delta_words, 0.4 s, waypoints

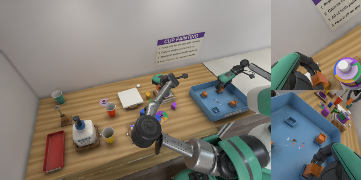R 625 795 764, 0 100 0, -97 0 -25, 23, tips 15 27 124, 23 65 125, 6 66 124, -10 43 56, -22 42 51. L 139 677 681, -5 98 17, 36 18 -92, 24, tips 15 -28 124, 24 -66 125, 6 -66 125, -10 -43 56, -22 -42 51. Base. Camera 848, -2 72 69, 100 3 0

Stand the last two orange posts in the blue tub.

R down 10 tipaway 0 close 15t501512497i499494498m500494498r500500500l500500500 L right 0 close 15t500489497i500505499m500505498r500500500l501501501 B500500500
